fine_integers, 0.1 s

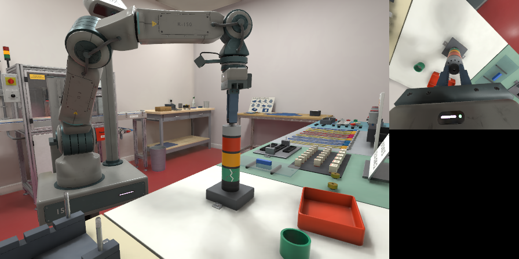R 508 320 230, 0 -1 -100, -82 57 -1, 24. Camera 903 -83 286, -80 57 -16, 58 81 -1
50849,32025,23007,14557,-27766,182,2385

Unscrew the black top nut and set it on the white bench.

51000,32174,23188,12233,-28938,114,3485
